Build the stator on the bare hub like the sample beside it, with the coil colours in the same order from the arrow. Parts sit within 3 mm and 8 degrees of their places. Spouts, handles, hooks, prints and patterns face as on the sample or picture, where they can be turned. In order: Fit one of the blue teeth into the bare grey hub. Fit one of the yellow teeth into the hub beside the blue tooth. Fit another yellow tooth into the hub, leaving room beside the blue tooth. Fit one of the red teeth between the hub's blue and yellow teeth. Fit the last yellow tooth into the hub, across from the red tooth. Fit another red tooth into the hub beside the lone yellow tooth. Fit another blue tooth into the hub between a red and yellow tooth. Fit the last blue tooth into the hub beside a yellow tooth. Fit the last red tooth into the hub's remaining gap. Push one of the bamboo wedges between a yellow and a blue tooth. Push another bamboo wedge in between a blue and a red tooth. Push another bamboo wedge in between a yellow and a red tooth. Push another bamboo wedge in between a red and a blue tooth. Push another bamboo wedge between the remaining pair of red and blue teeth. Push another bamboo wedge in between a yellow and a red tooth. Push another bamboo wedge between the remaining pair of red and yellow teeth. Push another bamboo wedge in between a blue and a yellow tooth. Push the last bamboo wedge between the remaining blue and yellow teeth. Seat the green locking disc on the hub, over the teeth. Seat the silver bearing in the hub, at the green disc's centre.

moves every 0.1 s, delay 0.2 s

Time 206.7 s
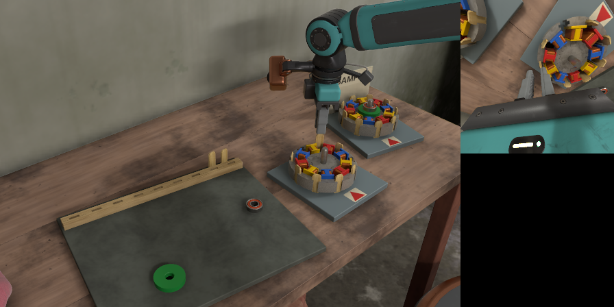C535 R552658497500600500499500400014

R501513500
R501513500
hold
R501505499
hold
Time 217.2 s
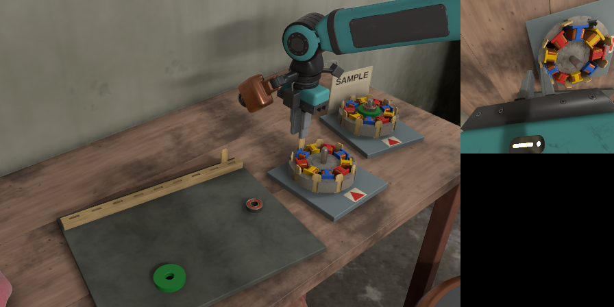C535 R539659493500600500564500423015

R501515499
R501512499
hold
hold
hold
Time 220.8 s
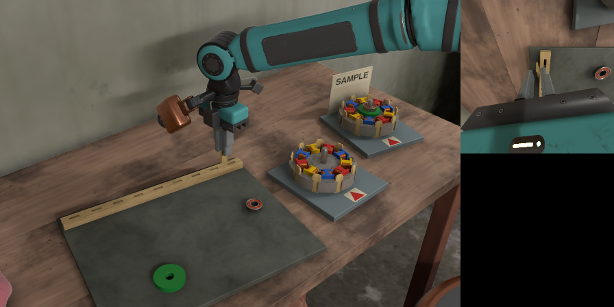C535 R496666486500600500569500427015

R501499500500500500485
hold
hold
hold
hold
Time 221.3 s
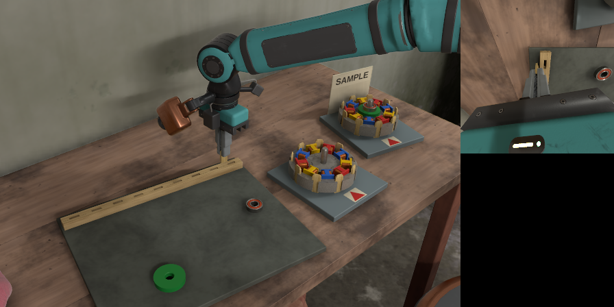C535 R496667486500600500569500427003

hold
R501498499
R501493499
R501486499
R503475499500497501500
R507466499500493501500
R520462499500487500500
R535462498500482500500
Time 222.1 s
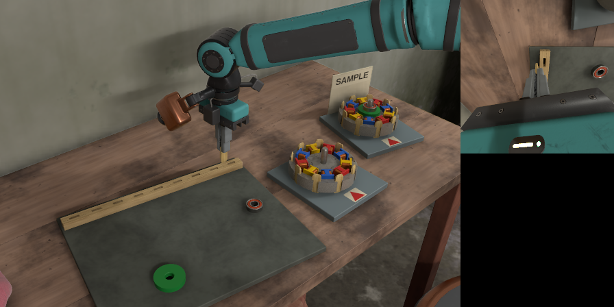C535 R497661486500600500571500429003

R552467496500479500500
R564472495500478500500
R571478494500477500500
R575483494500477499500
R576487494500477499500
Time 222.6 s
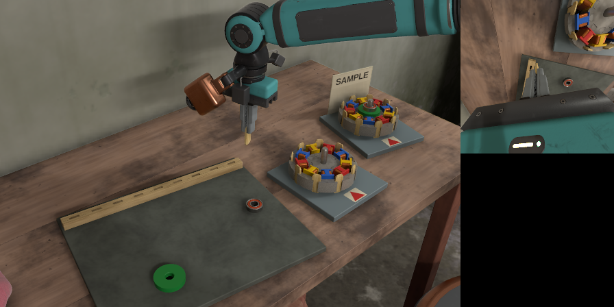C535 R516649485499600500587501451003

R576489494500477499500
R577491494500477500500
R577494494500477500500
R575497494500478499500
R571501495500478499500
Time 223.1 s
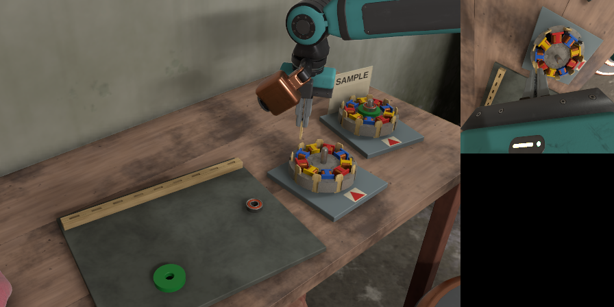C535 R545645482499600500598501481003

R560508495500478499500
R548514496500478499500
R531522497500482499500
R517526499500487499500
R507525500
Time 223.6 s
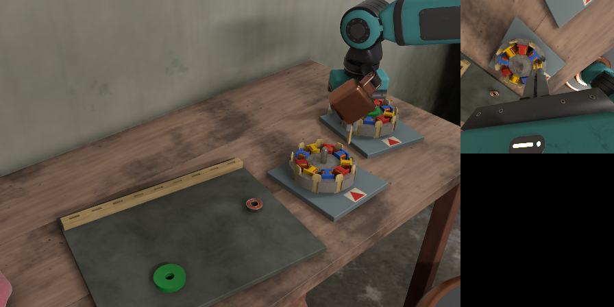C535 R568648481500600500599500510003

R503520500
hold
R501505499
hold
hold
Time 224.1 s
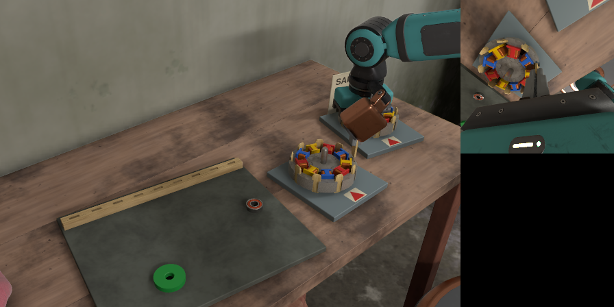C535 R569656481500600500599500516003

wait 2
R501500500
R501501500
R501504500
R501505500
R501506499
R501506499
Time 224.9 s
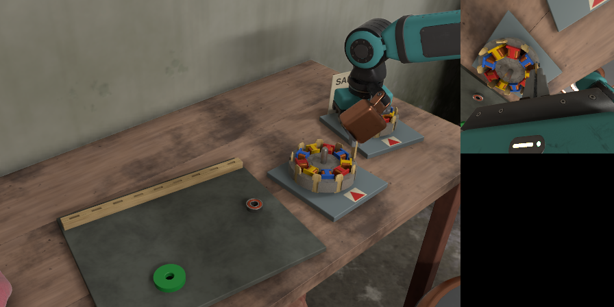C535 R569657481500600500599500516003

R501506499
R501506499
R501507500
R501508500
R501509500
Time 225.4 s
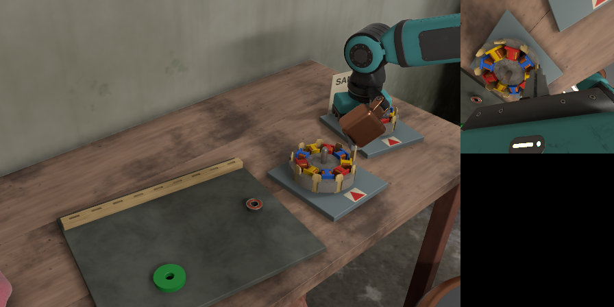C535 R569659481500600500599500516003

R501509500
hold
hold
hold
hold
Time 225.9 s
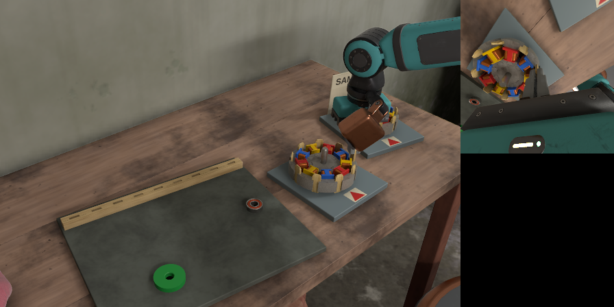C535 R569662481500600500599500516003

R501500500
R501499500501500501512
R501498500
hold
R501497499500500500500
R501497499
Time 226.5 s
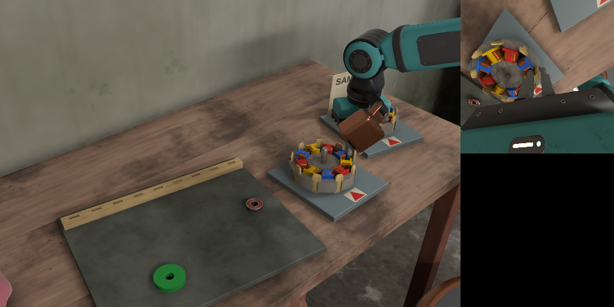C535 R569662481500600500599500516015

R501493499
R501487500
R501483500
R502483500
R505488500
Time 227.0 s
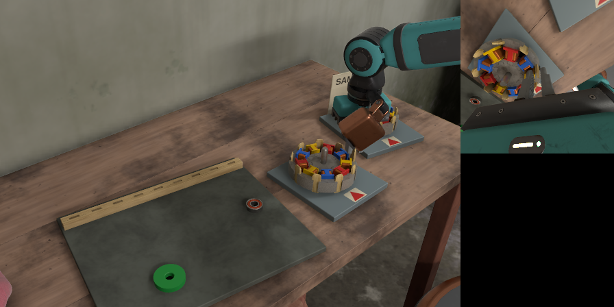C535 R569660481500600500599500516015

R508494500
R508499500
R507503500
R505507500
R503510500
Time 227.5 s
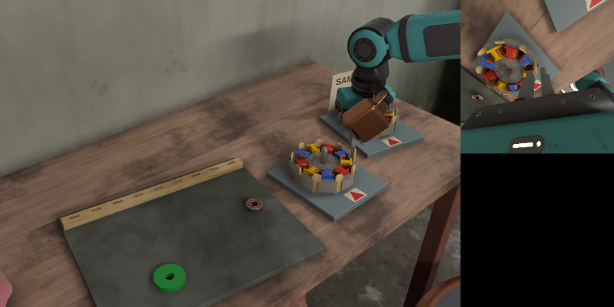C535 R571656481500600500599500516015

R502513500
R501513500
R501516500
R501517500
hold
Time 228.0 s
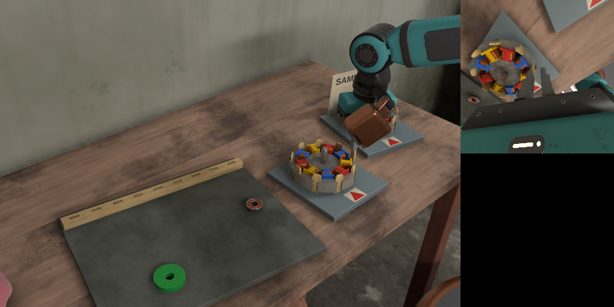C535 R572660481500600500599500516014

R501509499
hold
hold
R501501500
R501497500
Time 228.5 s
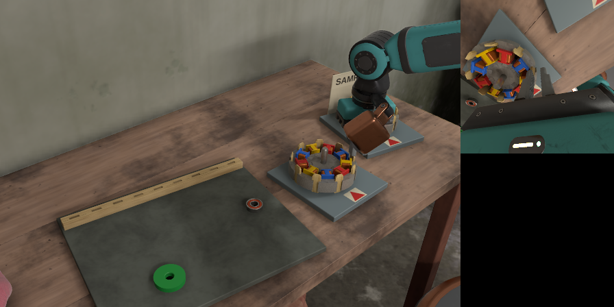C535 R571663481499600500599501516014

R500493499
R498489497
R489486489
R479485481
R465488470
R456492463500500500540
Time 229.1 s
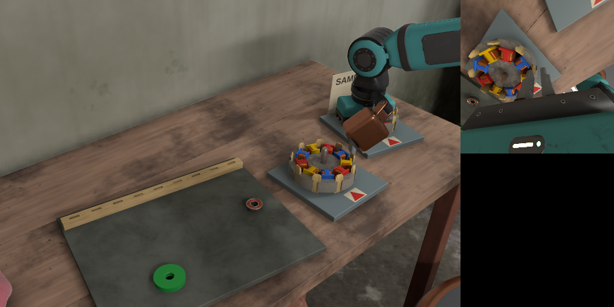C535 R570660479500600500599500516015

R449497457500500500540
R446499455500500501540
R445501453500500501531
R445503453
R445505453
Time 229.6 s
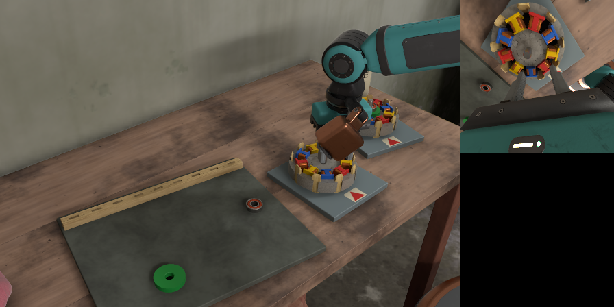C535 R551658465500600501599499516067

R445506453
R445507453
R445507453
R444507453
R444508453
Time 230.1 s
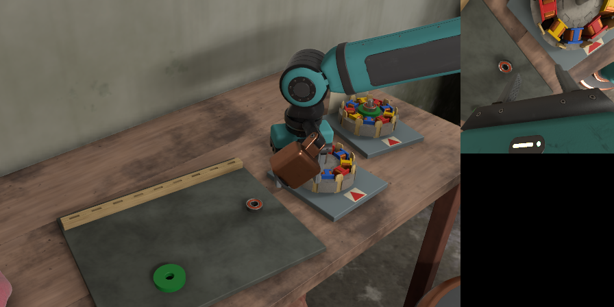C535 R530660447500600501599499516069

R444508453
R445509454
R445508454
R445508454
R445508454
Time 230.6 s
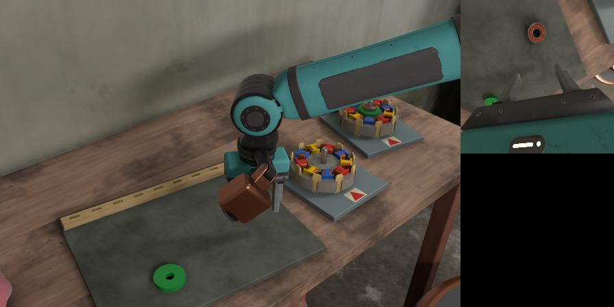C535 R507664429500600501599500516069

R445508454
R448508455
R451507458
R458506464
R466505470
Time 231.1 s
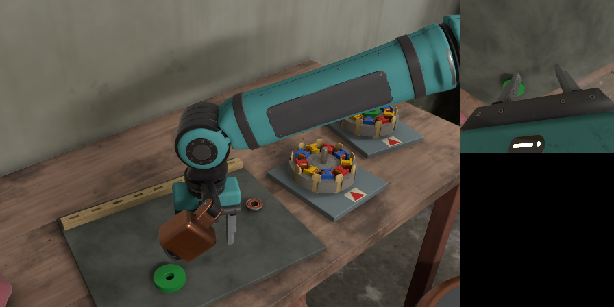C535 R486668411500600501599500516069

R476503479
R484501485
R491500492
hold
hold
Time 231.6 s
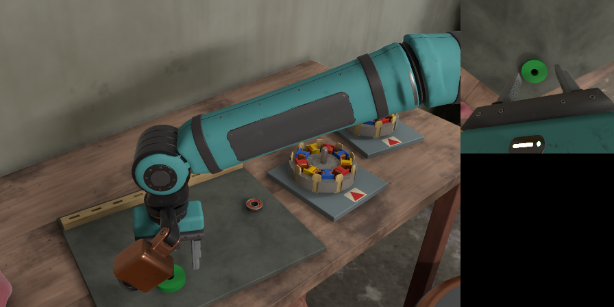C535 R474669401500600501599500516069

hold
hold
R501504500
R501509499
R501513499
R501512499
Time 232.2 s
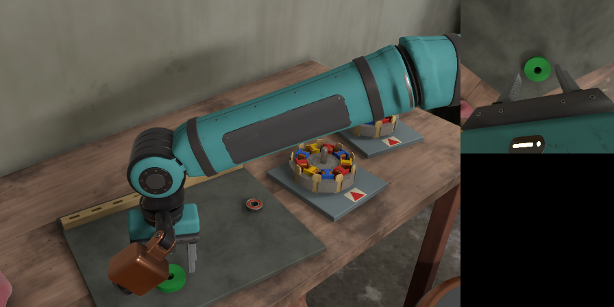C535 R473671401500600500599500516069

R501508500
R501504500
hold
hold
R501499499500500500460
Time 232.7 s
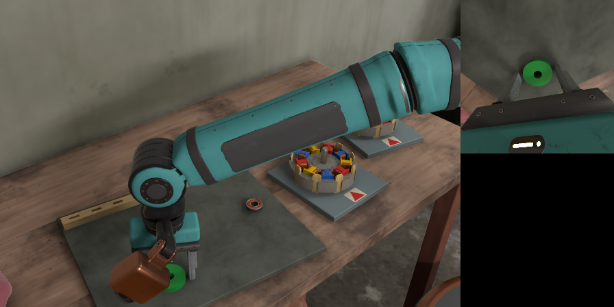C535 R473675401500600500599500516069

R501499499500500500460
R501498500500500500460
R501498500500500500490
R501498500500500500490
R501498500500500500490
hold
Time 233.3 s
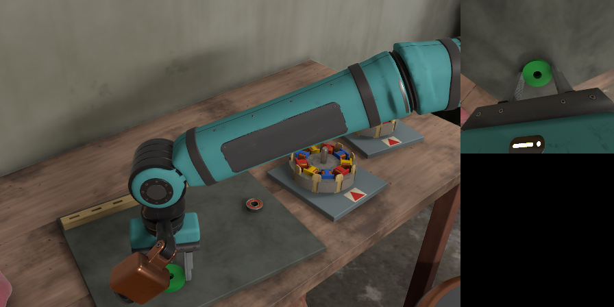C535 R473675401500600500599500516055

R502494500
R504488502
R510479508
R518472516
R529469527
R538469536
R545472543
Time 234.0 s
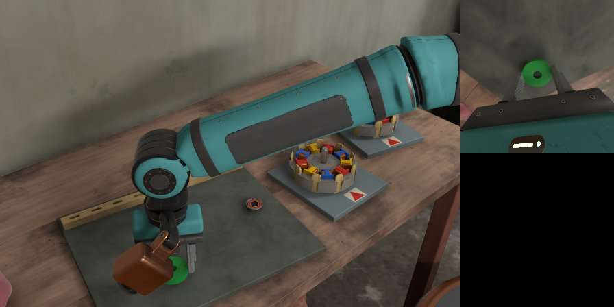C535 R476669404500600500599500516055

R548476547
R550480548
R551483548
R552485548
R552486549
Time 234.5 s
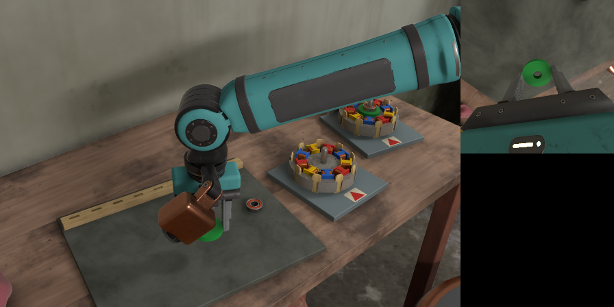C535 R493659421500600500599500516055

R552487549
R552488549
R552489549
R552490549
R552491550
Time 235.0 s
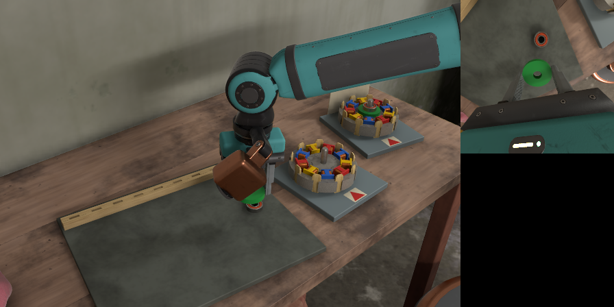C535 R513655440500600500599500516055

R552492550
R552493550
R552495549
R550496547
R546499544
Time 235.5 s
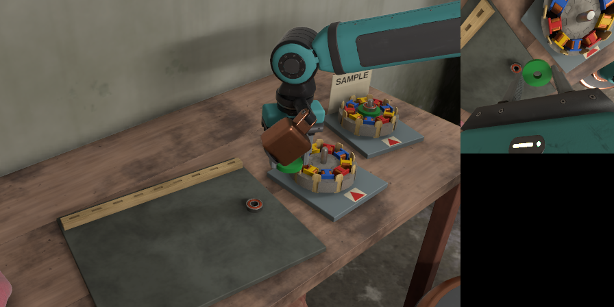C535 R534652460500600500599500516055

R540503538
R532506531
R522509521
R513509512
hold
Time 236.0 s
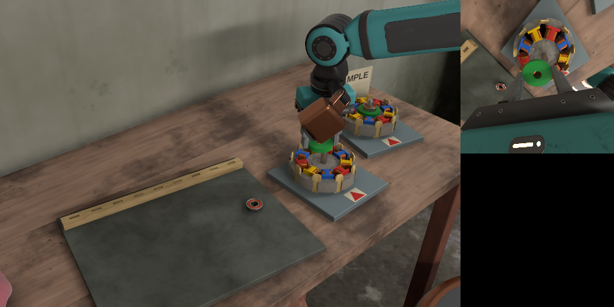C535 R550653475500600500599500516055

hold
R502500500
hold
hold
R501499500
R501501500
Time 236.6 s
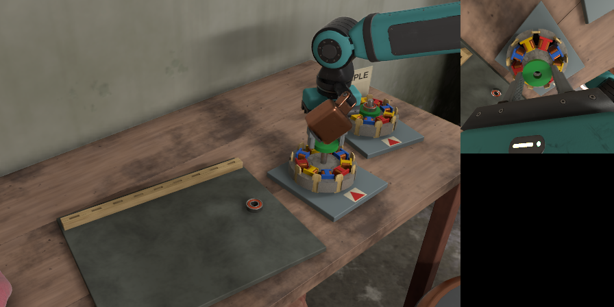C535 R552655478500600500599500516055

R501502501
R501504500
R501505500
R501506499
R501506499
R501506500
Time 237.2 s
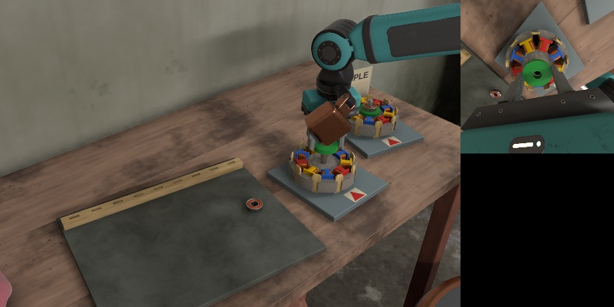C535 R552657478500600500599500516055

R501507500
R501509500
R501510500
R501508500
R501508500
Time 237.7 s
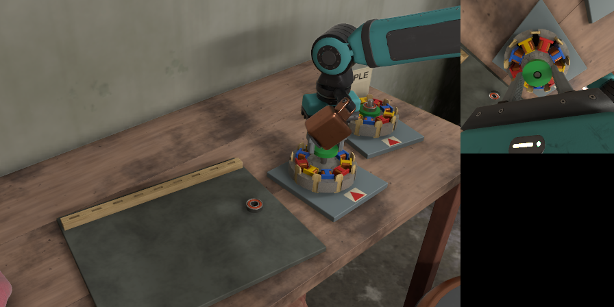C535 R552659478500600500599500516055

R501508500
R501507500
hold
hold
hold
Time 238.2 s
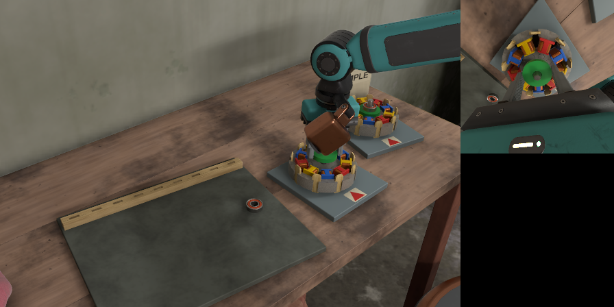C535 R552662478500600500599500516055

hold
R501499501
R501498501500500500510
R501498501500500500507
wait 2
R501498499
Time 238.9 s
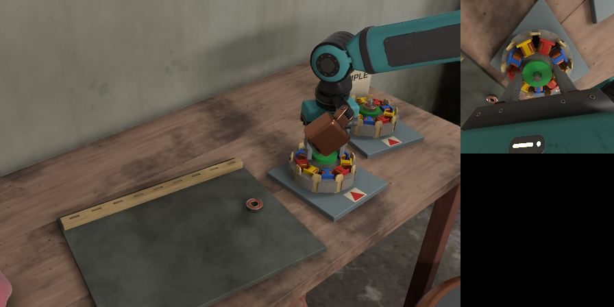C535 R552662478500600500599500516062

R501495499
R501491499
R501489499
R501490499
hold
hold
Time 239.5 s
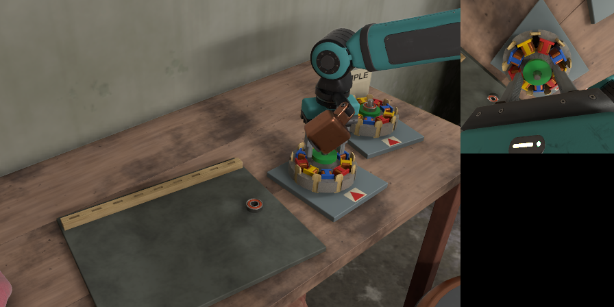C535 R552660478500600500599500516062

R501498499
R501498499500500500463
hold
hold
R501499499
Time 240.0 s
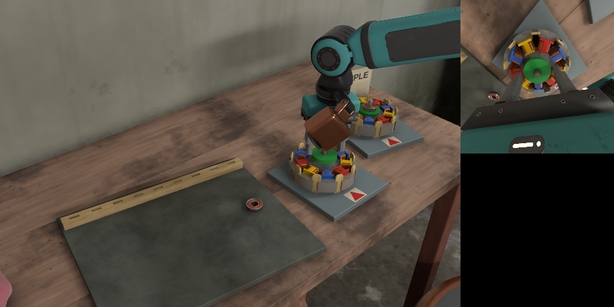C535 R552659478500600500599500516045

R501500499
R501503499
R501507499
R501510499
R501512500
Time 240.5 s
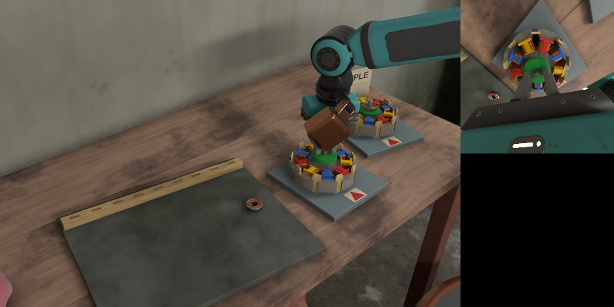C535 R552660478500600500599500516025

R501513500
R501514500
R501510500
hold
hold
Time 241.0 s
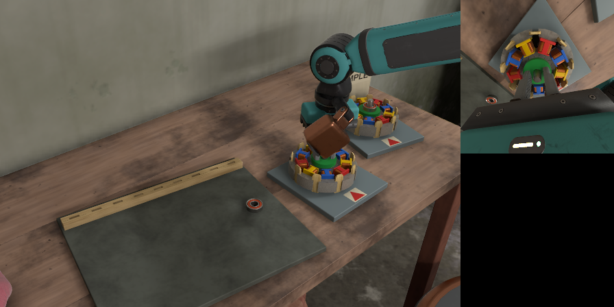C535 R552664478500600500599500516025

hold
R501501500
R501498500
R501493500
R501486500
R501475499
R500466498
R495465494
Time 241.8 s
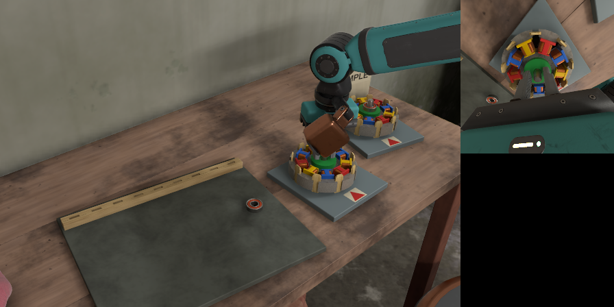C535 R552661478500600500599500516025

R488469490
R476481481
R465493474500500500523
R456508467
R451518463
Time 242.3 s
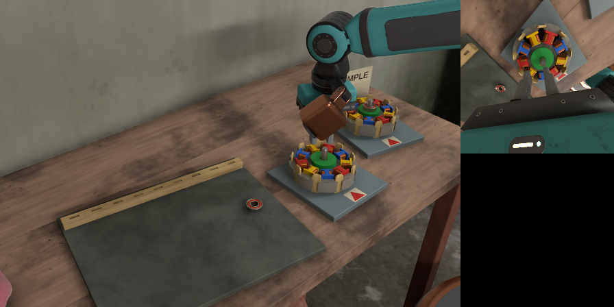C535 R546651473500600500599500516033

R450525462
R450529461
R452530463
R455529465
R461525470
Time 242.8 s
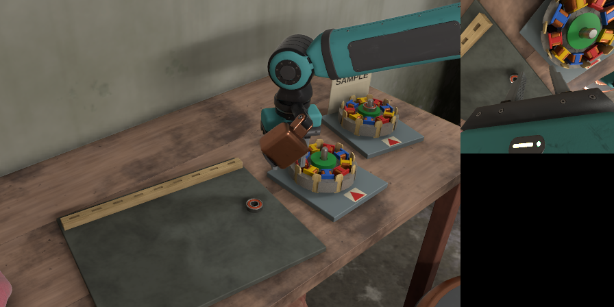C535 R526660459501600500599499516048

R468520476
R478515483
R486510488
R493505493500500501500
hold
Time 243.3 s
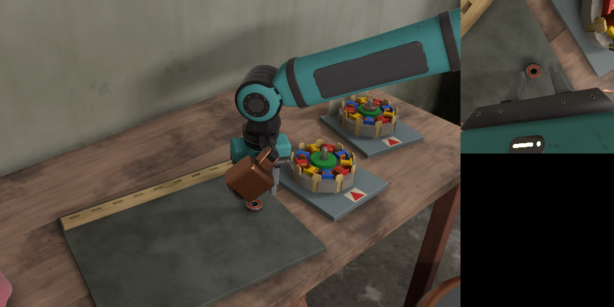C535 R514669450501600500599499516048

hold
hold
R501505499
R501510499
R501514500
R501513500
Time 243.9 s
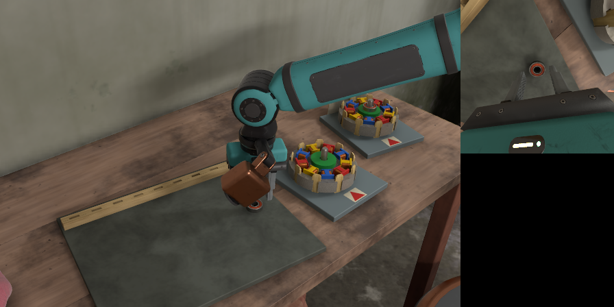C535 R513670449500600500599500516048

R501509500
hold
hold
hold
R500499499500500500460
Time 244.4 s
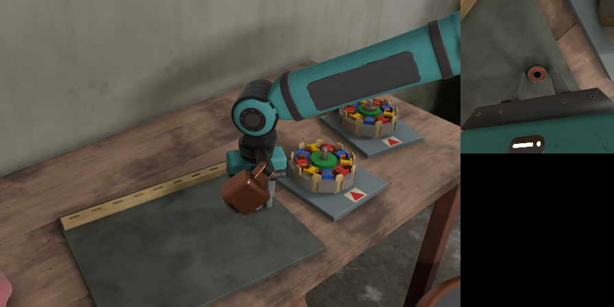C535 R513675449500600500599500516048

R500499499500500500460
R501499499500500500460
R501499500500500500490
R501499500500500500490
R501499500500500500490
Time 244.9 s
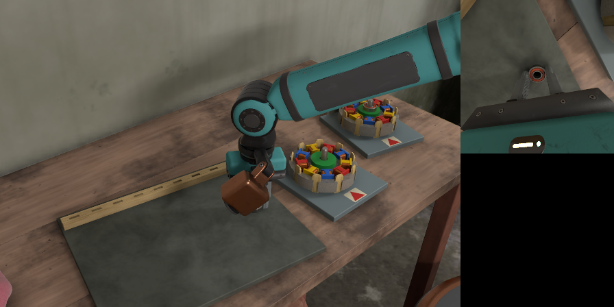C535 R513675449500600500599500516033

R502496500
R503492500
R507484504
R514476509
R524470517
R535466524
R544465530
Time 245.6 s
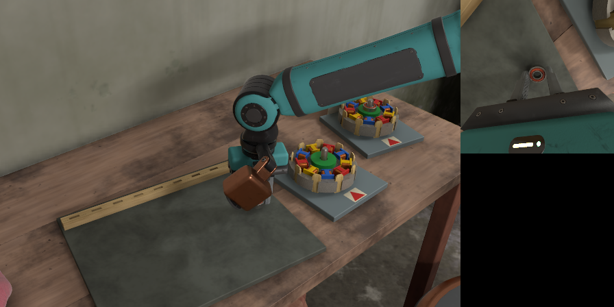C535 R515670451500600500599500516033

R549466534
R551468536
R552471537
R552475536
R550481535
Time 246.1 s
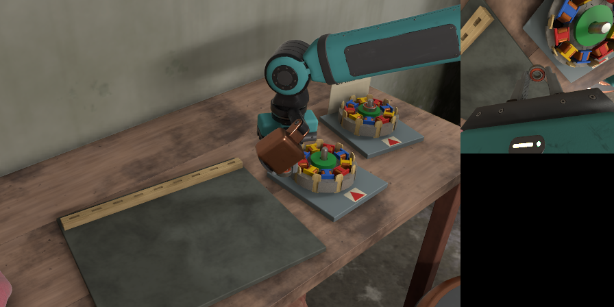C535 R532658463500600499599500516033

R544488531
R536497525
R526504518
R517509511
R509508505
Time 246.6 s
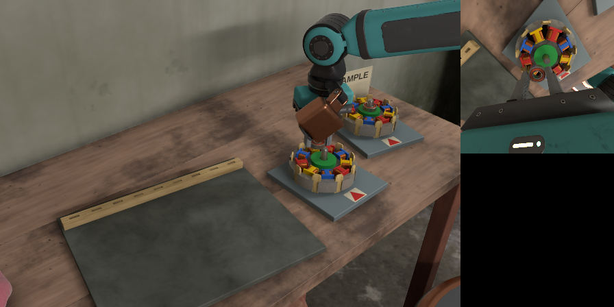C535 R549652476500600500599500516033

hold
hold
hold
hold
R501500500
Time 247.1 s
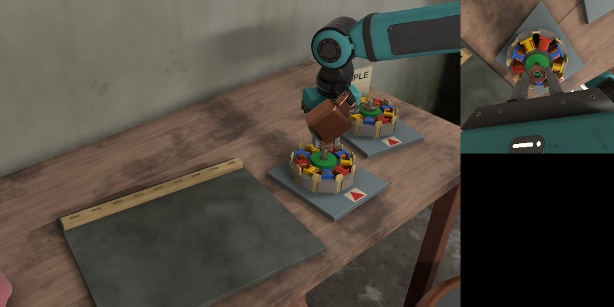C535 R552655478500600500599500516033

R501501500
R501502500
R501503499
R501504499
R501505499
R501505500
R501505500
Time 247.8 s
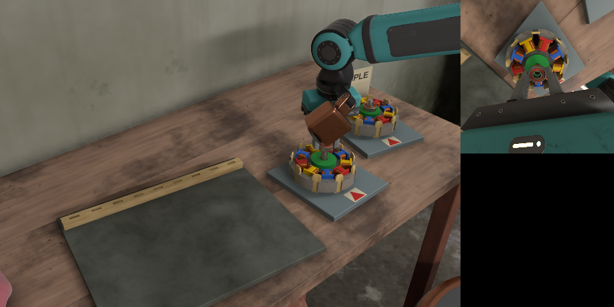C535 R552657478500600500599500516033

R501505500
R501505500
R501505500
R501505500
R501505500
